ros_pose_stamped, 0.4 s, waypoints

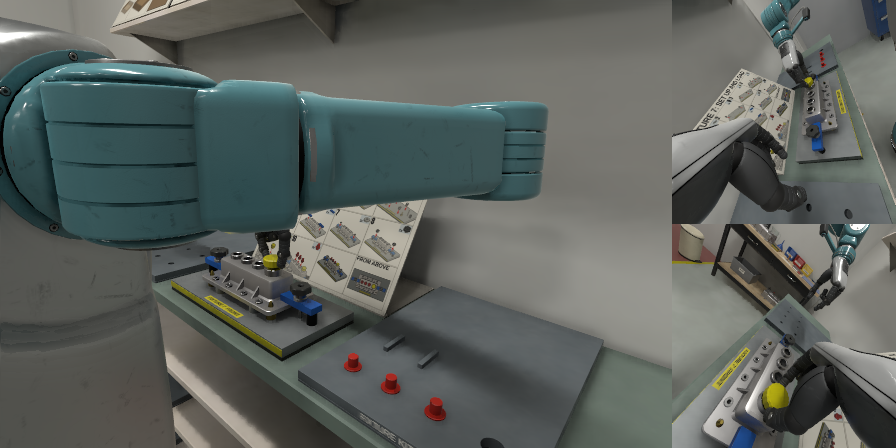R 441 -25 115, 0 -1 -100, 31 95 -1, 21, tips 15 20 124, 15 67 125, 7 45 63. L 491 272 174, 0 -1 -100, -40 92 0, 30, tips 15 -16 124, 15 -78 125, 7 -44 74. Base. Camera -76 -456 355, 84 49 -25, 51 -86 4
right_pose: {position: {x: 0.4409, y: -0.0252, z: 0.1147}, orientation: {x: 0.157, y: 0.988, z: -0.004, w: 0.000}}
right_gripper: {position: 0.0210}
right_thumb: {thumb_x: 0.0149, thumb_y: 0.0199, thumb_z: 0.1239}
right_index: {index_x: 0.0153, index_y: 0.0672, index_z: 0.1250}
right_middle: {middle_x: 0.0068, middle_y: 0.0447, middle_z: 0.0629}
left_pose: {position: {x: 0.4913, y: 0.2722, z: 0.1741}, orientation: {x: 0.202, y: -0.979, z: 0.003, w: 0.001}}
left_gripper: {position: 0.0295}
left_thumb: {thumb_x: 0.0153, thumb_y: -0.0163, thumb_z: 0.1243}
left_index: {index_x: 0.0153, index_y: -0.0778, index_z: 0.1253}
left_middle: {middle_x: 0.0065, middle_y: -0.0439, middle_z: 0.0741}
base: {forward: 0.0000, left: 0.0000, turn_left: 0.000}

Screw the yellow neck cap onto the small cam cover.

right_pose: {position: {x: 0.4441, y: -0.0246, z: 0.1136}, orientation: {x: 0.509, y: 0.861, z: -0.003, w: -0.002}}
right_gripper: {position: 0.0061}
right_thumb: {thumb_x: 0.0170, thumb_y: 0.0335, thumb_z: 0.1211}
right_index: {index_x: 0.0164, index_y: 0.0584, index_z: 0.1231}
right_middle: {middle_x: 0.0068, middle_y: 0.0447, middle_z: 0.0628}
left_pose: {position: {x: 0.4915, y: 0.2725, z: 0.1737}, orientation: {x: 0.202, y: -0.979, z: 0.002, w: 0.001}}
left_gripper: {position: 0.0294}
left_thumb: {thumb_x: 0.0157, thumb_y: -0.0164, thumb_z: 0.1243}
left_index: {index_x: 0.0146, index_y: -0.0774, index_z: 0.1251}
left_middle: {middle_x: 0.0065, middle_y: -0.0435, middle_z: 0.0737}
base: {forward: 0.0000, left: 0.0001, turn_left: 0.000}
